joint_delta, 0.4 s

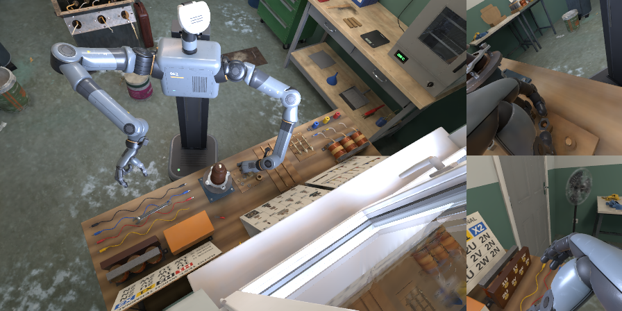R joints 112 82 -114 123 -131 63 -28, 578 -213 324, 55 34 -76, 52 -86 -1, 72, tips 17 2 124, 28 91 125, 6 91 124, -13 40 66. L joints 43 80 -96 83 -32 50 62, 379 329 13, -15 -1 -99, 0 100 -1, 12, tips 18 -26 107, 26 -66 109, 6 -44 75, -13 -40 67. Torso joints 744. Base. Camera 987 66 1344, -46 13 -88, 4 99 12

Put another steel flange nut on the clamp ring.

R500500500500500500500501t500500500i500500500m500500500r500500500 L500501500501500500500492t500495500i500507500m500500500r500500500 B500500500
